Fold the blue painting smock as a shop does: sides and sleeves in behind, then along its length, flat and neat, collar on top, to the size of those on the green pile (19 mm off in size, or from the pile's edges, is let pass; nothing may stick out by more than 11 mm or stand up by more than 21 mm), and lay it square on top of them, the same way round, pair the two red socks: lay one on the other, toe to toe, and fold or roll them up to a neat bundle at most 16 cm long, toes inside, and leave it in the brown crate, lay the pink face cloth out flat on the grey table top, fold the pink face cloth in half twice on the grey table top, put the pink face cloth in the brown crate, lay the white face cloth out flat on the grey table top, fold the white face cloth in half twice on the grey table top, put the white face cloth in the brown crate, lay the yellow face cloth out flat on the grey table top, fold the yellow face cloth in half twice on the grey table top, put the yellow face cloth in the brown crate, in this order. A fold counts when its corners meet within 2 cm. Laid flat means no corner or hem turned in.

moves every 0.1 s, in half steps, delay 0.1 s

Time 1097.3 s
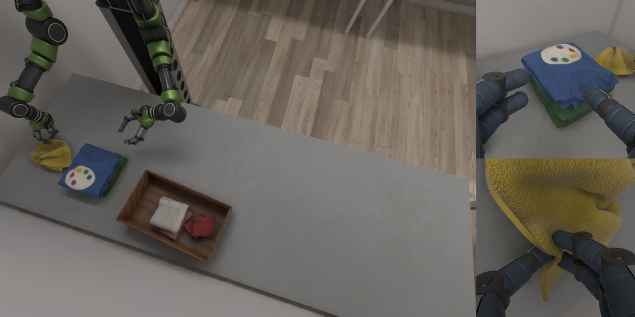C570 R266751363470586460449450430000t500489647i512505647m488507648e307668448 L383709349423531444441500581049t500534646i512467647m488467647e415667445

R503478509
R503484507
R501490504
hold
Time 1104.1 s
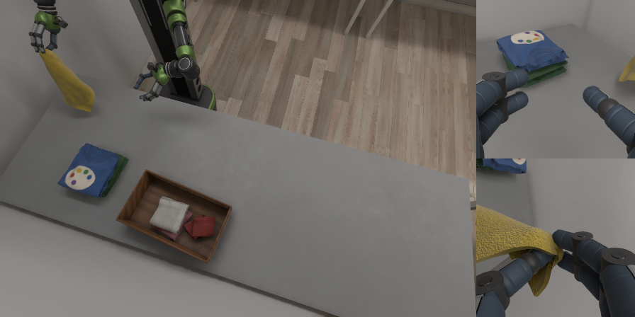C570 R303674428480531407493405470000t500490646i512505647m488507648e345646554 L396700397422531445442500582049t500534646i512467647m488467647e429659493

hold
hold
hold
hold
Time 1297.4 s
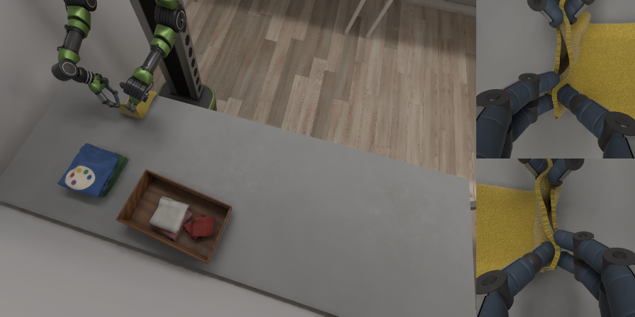C570 R347740407544581460473470409000t500492647i512506647m488507648e326670498 L368740400442581490527530591000t500508647i512495647m488494648e429671469

R492512476509500497500 L492512476509500497500
R494512477509500497500 L494514477509500495500
R494512477509500497500 L494514477509500495500
R494516479509500497500 L494516479509500497500
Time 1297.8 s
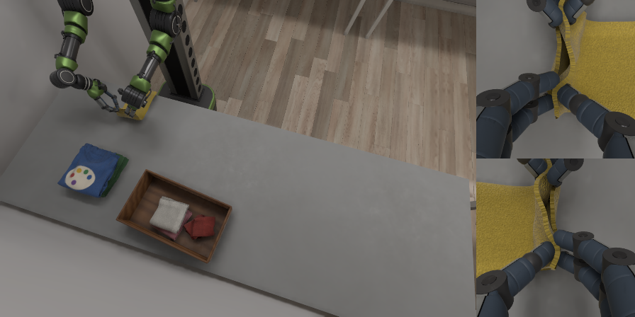C570 R346743402545582465472475407000t500492647i512506647m488507648e325669489 L367743396443582495527524593000t500508647i512495647m488494648e426669461

R493518481509500497500 L495518481509500497500
R495520483508500499500 L495520483
R495520483506500499500 L495520483507500497500
R495520483506500499500 L495520483
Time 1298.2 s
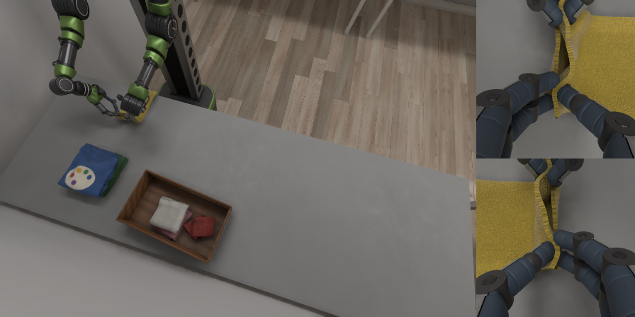C570 R345746398546583469472480406000t500492647i512506647m488507648e323667481 L366747392444583499528520594000t500508647i512495647m488494648e423667452

R495520483507500497500 L495520483507500497500
R493520483507500497500 L495520483507500497500
R494520485506500499500 L495518483506500499500
R496512489 L498512489504500499500
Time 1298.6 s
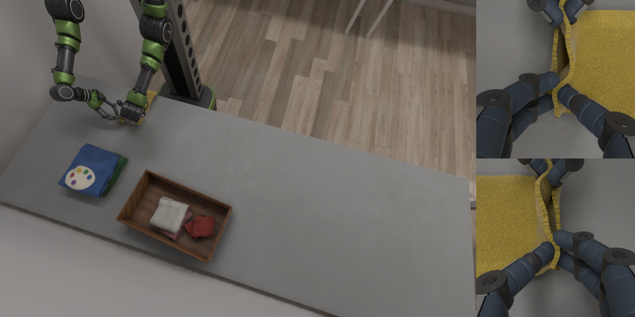C570 R344750395548583472472485405000t500492647i512506647m488507648e322664472 L365751389446584503528515595000t500508647i512495647m488494648e419664444

L499504496
hold
hold
hold
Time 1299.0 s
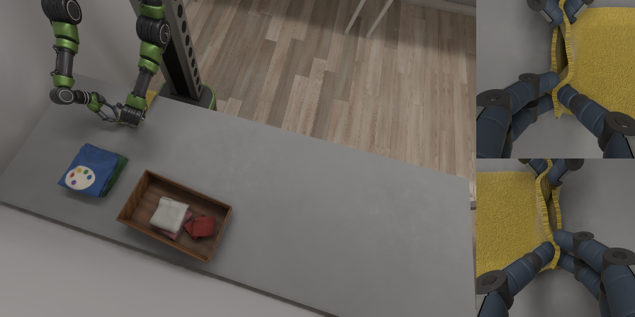C570 R343752394548584473472486405000t500492647i512506647m488507648e322662468 L364752388446584504528514595000t500508647i512495647m488494648e418662440

hold
hold
R502498502
hold
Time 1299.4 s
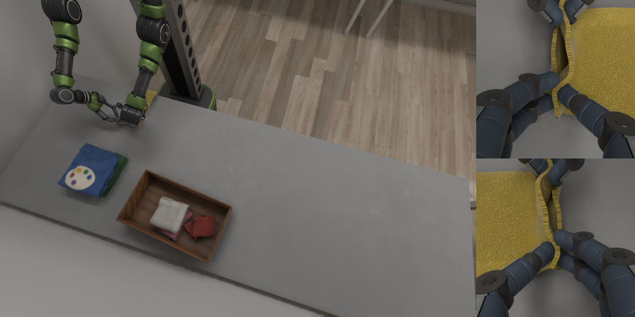C570 R343752394548584473472486405000t500492647i512506647m488507648e322662468 L364752388446584504528514595000t500508647i512495647m488494648e418662440

hold
hold
hold
hold
R498500498 L500500498
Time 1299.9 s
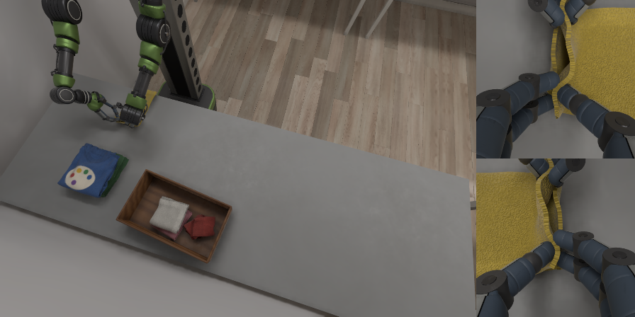C570 R344752394548584473472486405000t500492647i512506647m488507648e322662468 L364752388446584504528514595000t500508647i512495647m488494648e418662440

R497500493 L499500494
R497500491 L497500491
R497500491 L497500491
R497498491 L497498491
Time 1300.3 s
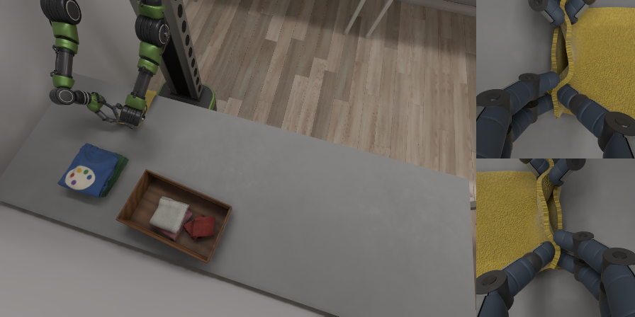C570 R343752393548584473472486405000t500492647i512506647m488507648e321661466 L364752386446584504528514595000t500508647i512495647m488494648e417661438

R497498493 L497498491
R497500491 L497500491
R497500491 L497500491
hold
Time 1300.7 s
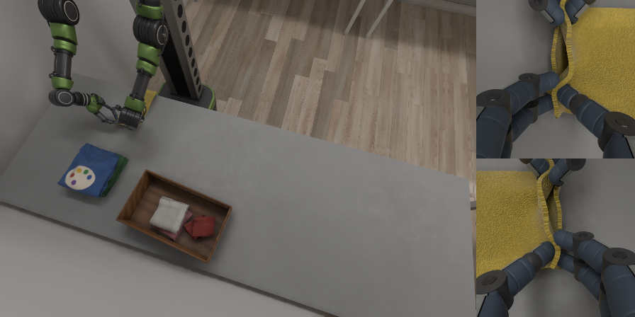C570 R343752391548584473472486405000t500492647i512506647m488507648e321660464 L364752385446584504528514595000t500508647i512495647m488494648e416660436

hold
R500498502
hold
hold
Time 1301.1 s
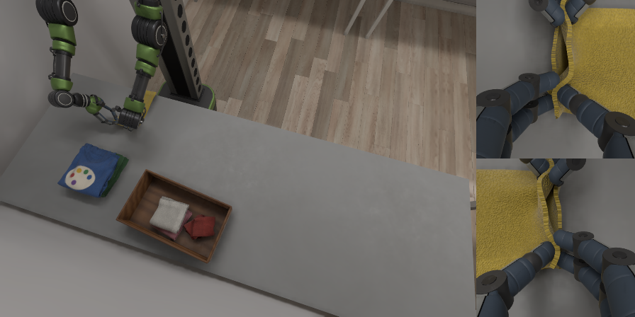C570 R342752390548584473472486405000t500492647i512506647m488507648e321659463 L363752384446584504528514595000t500508647i512495647m488494648e416659435

hold
hold
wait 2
R500498498 L500498500
R499498496 L499498496
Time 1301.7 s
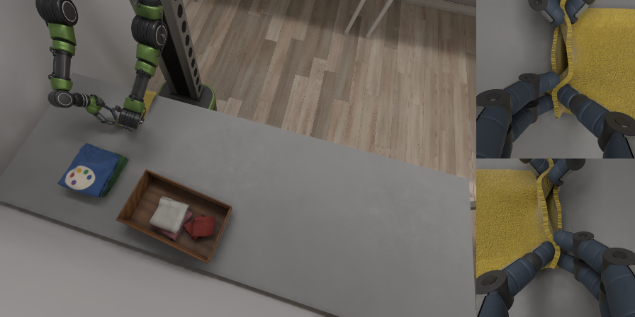C570 R342752390548584473472486405000t500492647i512506647m488507648e321659462 L363752384446584504528514595000t500508647i512495647m488494648e416659435

R497498491 L497498491
R495500491 L497498491
R497500491 L497500491
R497500491 L497500491
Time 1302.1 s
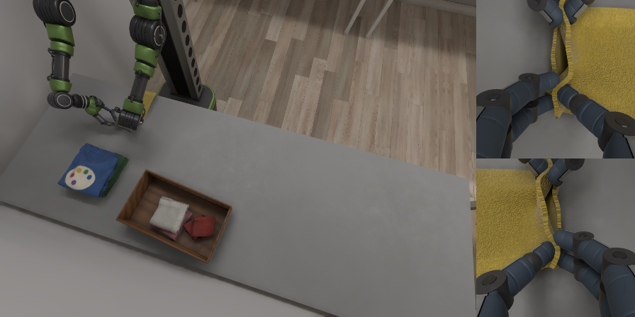C570 R342753388548584473472486405000t500492647i512506647m488507648e320657460 L363752382446584504528514595000t500508647i512495647m488494648e415658432

R497498491 L499500492
R497498493 L497498491
hold
hold
